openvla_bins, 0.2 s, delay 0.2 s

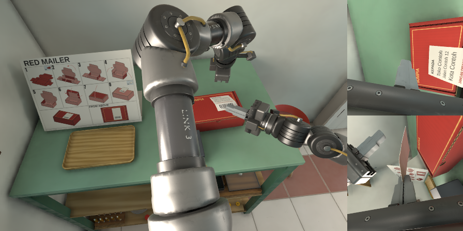R 198 -26 715, -79 -37 49, 6 74 66, 0. L 179 -146 783, 10 28 95, -14 95 -27, 0. Base. Camera 706, -4 -62 -78

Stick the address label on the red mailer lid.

127 128 133 128 128 128 0 128 128 128 128 128 128 8 128 128 128
